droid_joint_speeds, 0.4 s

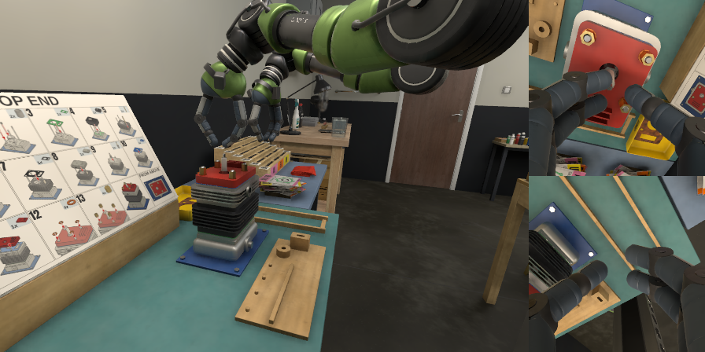R joints 14 9 96 39 -94 108, 538 -266 248, 0 0 -100, -43 -90 0, 15, tips 0 -16 145, 12 15 147, -12 15 146. L joints -37 17 87 -36 -80 -126, 549 -39 264, 4 4 -100, 95 32 5, 12, tips 0 15 145, 12 -12 145, -12 -15 146. Torso joints 844. Base. Camera 252 468 354, 35 -90 -27, -93 -37 4

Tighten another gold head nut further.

[0.00, 0.00, -0.01, 0.00, 0.00, 0.00, 0.88, 0.000, 0.000, 0.000, 0.000, 0.000, 0.000, 0.000, 0.000, 0.000, -0.25, 0.21, -0.55, -0.33, -0.45, 0.94, 0.89, 0.000, 0.000, 0.000, 0.000, -0.003, 0.002, 0.000, 0.000, 0.000, 0.000, 0.000, 0.000, 0.000]
